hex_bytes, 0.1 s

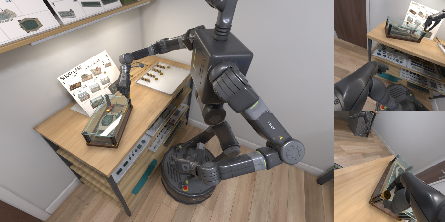R -251 678 843, -2 100 -3, -11 -4 -99, 13, tips 14 26 124, 15 65 125, 7 45 69, -10 41 63, -21 41 56. L 90 750 438, 14 66 74, 98 -21 1, 96, tips 15 12 123, 21 -106 124, 4 -106 125, -13 -107 122, -28 -104 102. Base. Camera 804, 0 70 71, 100 -1 0

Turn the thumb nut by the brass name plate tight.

8067FD7FD800800800D15800800800800800800800800800800800800800800800800800800800800800000800800800800800800800800800800800800800800800800800800
